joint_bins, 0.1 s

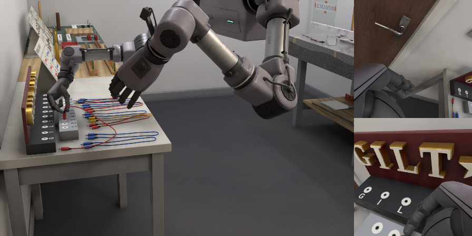R joints 22 36 64 74 -72 -2, 529 -426 81, -16 67 -73, 97 -1 -23, 0, tips 15 35 124, 21 57 125, 5 43 74, -11 40 66, -27 38 59. L joints 29 38 112 84 -100 69, 498 250 369, -33 -83 -46, -84 3 55, 96, tips 15 12 123, 26 -105 124, 5 -106 125, -16 -106 122, -40 -102 103. Torso joints 586. Base. Camera 895 1269 648, -43 -84 -34, -89 45 0

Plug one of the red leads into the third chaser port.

128 128 128 128 128 128 0 127 129 128 128 127 128 128 128 128 128 128 128 128 128 128 128 128 128 128 128 128 255 128 128 128 128 128 128 128 128 128 128 128 128 128 128 128 128 128 128 128
